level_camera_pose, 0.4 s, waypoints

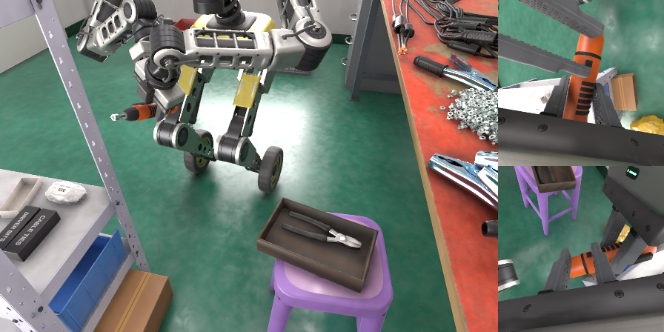R -193 387 717, 33 74 -59, -54 -36 -76, 30. L -227 405 676, -37 85 37, 63 53 -57, 33. Camera 1077, 0 65 76, 100 1 0
R452597429533574441446464424030 L443601419463585537563553443033

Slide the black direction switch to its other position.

R448586437533574442446464424029 L457607410473591530555540426000
